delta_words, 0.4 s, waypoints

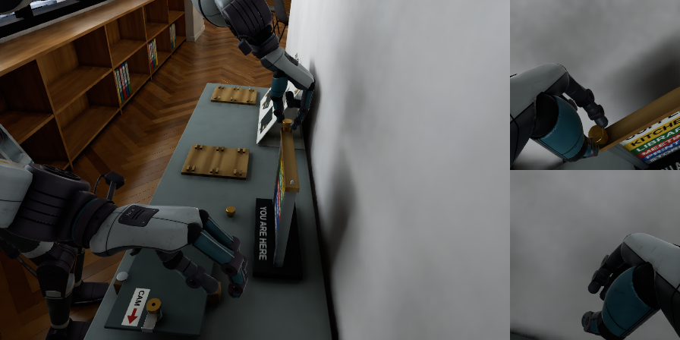R -21 388 273, 63 76 -17, 73 -65 -20, 29, tips 21 33 153, 30 83 154, 6 83 155. L 107 355 716, 0 100 0, -100 0 3, 1, tips 8 -42 154, 36 -72 156, 9 -55 88. Base. Camera 663, 4 58 81, 100 -7 0

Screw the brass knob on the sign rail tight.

R right 0 close 1t500500500i500500500 L right 1 down 1 away 1 open 1t494501500i505498500m500500499 B500500500
